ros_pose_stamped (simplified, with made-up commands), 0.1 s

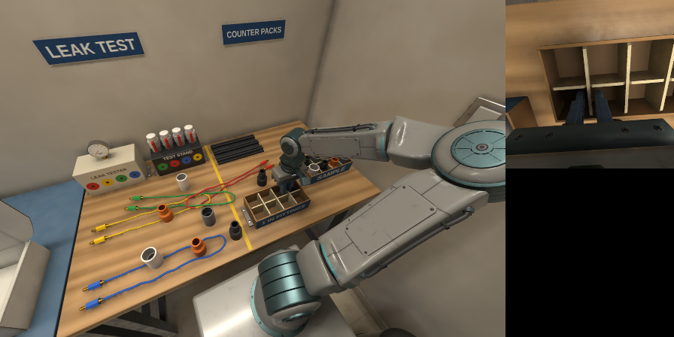R 338 -186 41, 0 0 -100, 2 100 0, 16. Base. Head -26 46. Camera -4 115 607, 63 -30 -72, -43 -90 0
pose: {position: {x: 0.3376, y: -0.1863, z: 0.0411}, orientation: {x: -0.009, y: -1.000, z: 0.000, w: 0.000}}
gripper: {position: 0.0157}
base: {forward: 0.0000, left: 0.0000, turn_left: 0.000}
head: {pan: -0.449, tilt: 0.800}

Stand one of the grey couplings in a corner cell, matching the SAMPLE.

pose: {position: {x: 0.3376, y: -0.1864, z: 0.0467}, orientation: {x: -0.010, y: -1.000, z: 0.000, w: 0.000}}
head: {pan: -0.451, tilt: 0.800}
